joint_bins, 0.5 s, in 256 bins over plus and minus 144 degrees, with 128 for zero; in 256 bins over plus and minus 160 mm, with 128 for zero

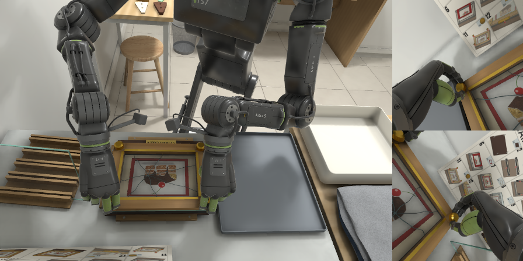R joints 64 20 -75 69 55 -49 1, 621 -49 861, 12 -11 -99, 70 72 0, 17, tips 16 31 124, 24 64 125, 7 61 125, -10 43 56, -22 42 51. L joints 28 16 -34 102 -2 -96 56, 519 159 862, 0 -1 -100, -91 -42 0, 19, tips 15 -30 124, 24 -64 125, 6 -64 125, -10 -42 56, -22 -42 51. Torso joints 457. Base. Camera 828 210 1452, -64 -20 -75, -39 92 9

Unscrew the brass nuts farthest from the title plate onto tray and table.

125 121 132 128 103 111 165 51 127 121 129 128 130 130 128 132 129 128 126 136 128 126 135 128 138 128 129 150 145 103 54 128 132 129 128 125 129 128 126 129 129 130 136 128 130 134 128 128 128 128
